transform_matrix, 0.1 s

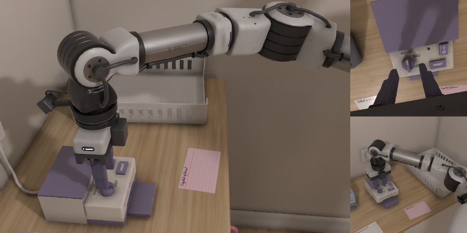R 622 521 106, 0 1 -100, 72 -69 0, 37. Camera 198 710 567, 62 -51 -60, -64 -77 0
matrix: 0.689 0.724 0.001 0.622 0.724 -0.689 0.006 0.521 0.005 -0.004 -1.000 0.106; gripper: 0.037

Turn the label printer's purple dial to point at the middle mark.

matrix: 0.689 0.724 0.001 0.622 0.724 -0.689 0.007 0.521 0.006 -0.004 -1.000 0.087
